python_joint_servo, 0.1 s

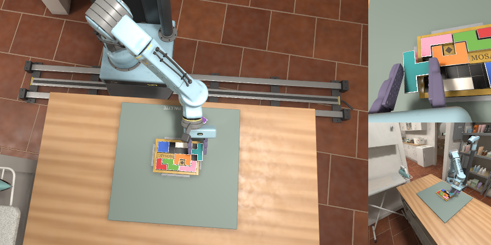R joints -24 21 30 112 -106 53 -79, 513 333 70, 83 5 -55, 5 -100 0, 38. Torso joints 323. Base. Camera 633 323 1028, -22 -2 -98, -8 100 -1
arm.servo_j([-0.419, 0.361, 0.523, 1.955, -1.843, 0.933, -1.386])
arm.gripper.move(0.038)
torso.move(0.323)
base.move(0.000, 0.000, 0.000)

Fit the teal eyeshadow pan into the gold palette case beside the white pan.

arm.servo_j([-0.420, 0.355, 0.508, 2.003, -1.875, 0.958, -1.322])
arm.gripper.move(0.027)
